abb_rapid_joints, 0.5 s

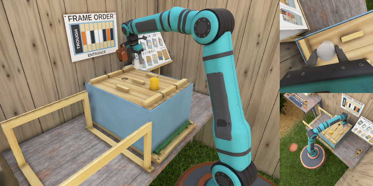R joints 21 16 84 -16 79 -93, 753 -323 385, -7 -26 -96, -97 25 0, 54. Base. Camera 95 644 716, 50 -75 -44, -83 -55 -1
MoveAbsJ [20.6,15.5,84.0,-15.6,78.9,-93.0], vmax, fine, tool0;
g_MoveTo 53.6;
Set_base [0.0,0.0,0.0];

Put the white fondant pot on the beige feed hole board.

MoveAbsJ [11.7,15.9,85.0,-14.7,83.1,-71.8], vmax, fine, tool0;
g_MoveTo 49.0;
Set_base [0.0,0.1,0.0];
